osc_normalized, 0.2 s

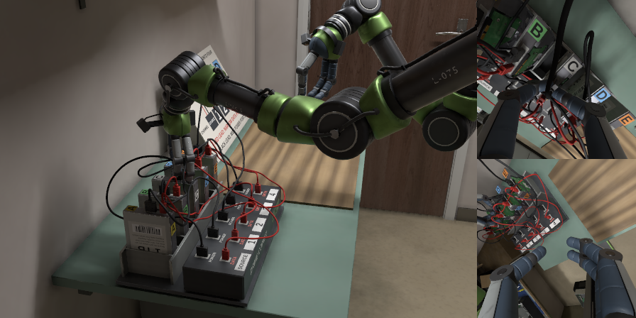R 473 -223 308, 27 27 -92, -52 -76 -38, 31, tips 0 -25 145, 12 24 147, -12 24 147. L 730 -9 178, -1 10 -100, 60 -79 -8, 12, tips 0 1 142, 12 -13 144, -12 -43 147. Base. Camera 329 954 690, 24 -87 -43, -97 -25 -2

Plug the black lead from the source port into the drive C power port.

[-0.003, -0.001, 0.000, 0.000, 0.000, 0.000, 0.50, 0.000, 0.000, 0.000, 0.000, 0.000, 0.000, 0.000, 0.000, 0.000, -0.003, -0.005, 0.005, 0.000, 0.000, 0.000, 1.00, 0.000, 0.000, 0.000, 0.000, 0.000, 0.000, 0.000, 0.000, 0.000, 0.000, 0.000, 0.000]
